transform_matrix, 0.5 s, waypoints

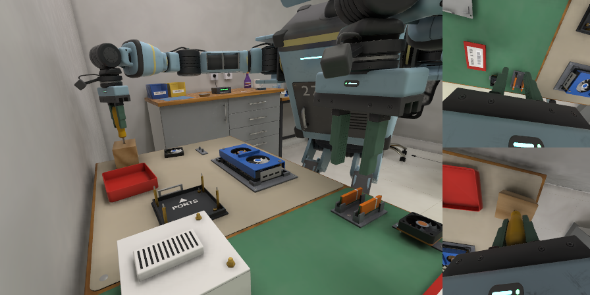R 619 -496 137, 1 1 -100, 7 -100 -1, 27. L 578 176 146, 0 -1 -100, -35 -94 1, 33. Base. Camera 912 239 274, -69 -65 -32, -67 74 -6
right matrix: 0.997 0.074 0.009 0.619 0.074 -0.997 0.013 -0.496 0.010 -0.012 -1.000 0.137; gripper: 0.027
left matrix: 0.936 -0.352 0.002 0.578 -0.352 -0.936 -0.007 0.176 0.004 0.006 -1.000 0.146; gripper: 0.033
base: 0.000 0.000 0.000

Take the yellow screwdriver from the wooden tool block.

right matrix: 0.997 0.074 0.009 0.619 0.074 -0.997 0.013 -0.496 0.010 -0.013 -1.000 0.166; gripper: 0.000
